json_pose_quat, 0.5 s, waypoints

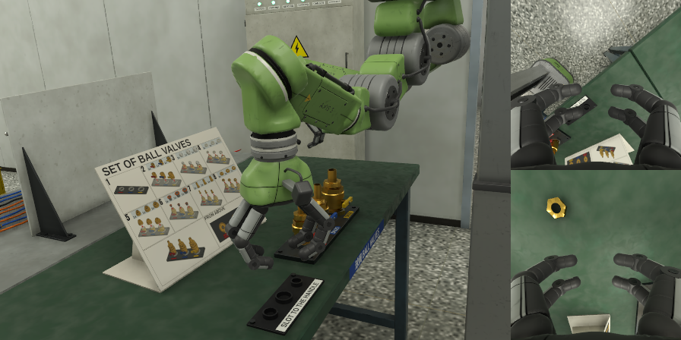R 485 -251 132, -2 1 -100, -99 11 2, 47, tips 18 -32 130, 18 31 131, -18 31 131, -18 -31 131. L 134 642 220, 0 0 -100, 67 74 0, 37, tips 19 27 130, 18 -26 131, -18 -26 130, -18 26 131. Base. Camera -140 1168 532, 48 -83 -29, -87 -48 -8
{"right": {"position": [0.485, -0.251, 0.132], "rotation": [0.003, 0.666, -0.746, -0.009], "gripper": 0.047, "thumb": [0.018, -0.032, 0.130], "index": [0.018, 0.031, 0.131], "middle": [-0.018, 0.031, 0.131], "ring": [-0.018, -0.031, 0.131]}, "left": {"position": [0.134, 0.642, 0.220], "rotation": [0.001, 0.360, 0.933, -0.002], "gripper": 0.037, "thumb": [0.019, 0.027, 0.130], "index": [0.018, -0.026, 0.131], "middle": [-0.018, -0.026, 0.130], "ring": [-0.018, 0.026, 0.131]}, "base": [0.000, 0.000, 0.000]}

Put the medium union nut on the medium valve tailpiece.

{"right": {"position": [0.563, -0.352, 0.048], "rotation": [0.000, 0.723, -0.691, -0.002], "gripper": 0.046, "index": [0.018, 0.030, 0.130]}, "left": {"position": [0.134, 0.641, 0.221], "thumb": [0.019, 0.026, 0.130], "index": [0.018, -0.027, 0.131]}}
